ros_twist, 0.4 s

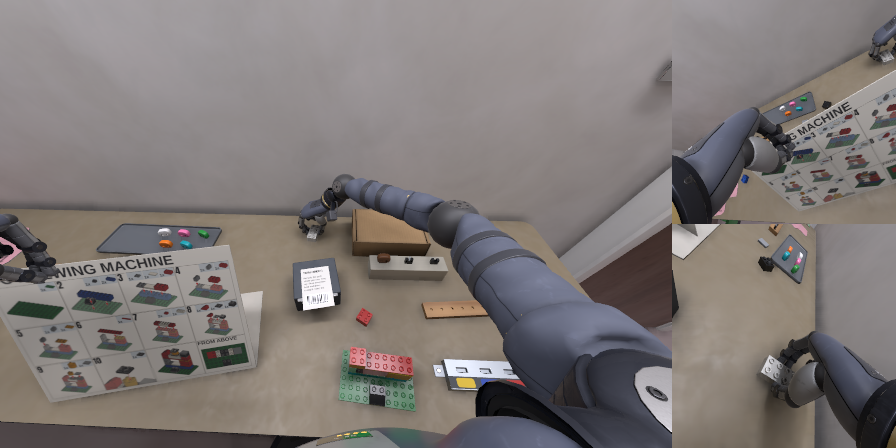R 664 -63 19, 0 0 -100, 41 91 0, 27, tips 15 25 124, 24 67 125, 7 66 125, -10 40 63, -21 39 57. L 398 359 321, 0 0 -100, -100 0 0, 0, tips 15 -41 124, 23 -50 125, 6 -49 125, -10 -41 60, -22 -40 55. Base. Head -13 46. Camera 129 -18 602, 68 -16 -72, -23 -97 0

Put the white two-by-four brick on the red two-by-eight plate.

right_twist: {linear: {x: 0.001, y: 0.000, z: 0.007}, angular: {x: 0.00, y: 0.00, z: 0.00}}
right_gripper: {position: 0.012}
right_thumb: {thumb_x: 0.000, thumb_y: 0.000, thumb_z: 0.000}
right_index: {index_x: 0.000, index_y: 0.000, index_z: 0.000}
right_middle: {middle_x: 0.000, middle_y: 0.000, middle_z: 0.000}
right_ring: {ring_x: 0.000, ring_y: 0.000, ring_z: -0.007}
right_little: {little_x: -0.001, little_y: 0.000, little_z: -0.004}
left_twist: {linear: {x: 0.000, y: 0.000, z: 0.000}, angular: {x: 0.00, y: 0.00, z: 0.00}}
left_gripper: {position: 0.000}
left_thumb: {thumb_x: 0.000, thumb_y: 0.000, thumb_z: 0.000}
left_index: {index_x: 0.000, index_y: 0.000, index_z: 0.000}
left_middle: {middle_x: 0.000, middle_y: 0.000, middle_z: 0.000}
left_ring: {ring_x: 0.000, ring_y: 0.000, ring_z: 0.000}
left_little: {little_x: 0.000, little_y: 0.000, little_z: 0.000}
cmd_vel: {linear: {x: 0.000, y: 0.000}, angular: {z: 0.000}}
head: {pan: 0.00, tilt: 0.00}
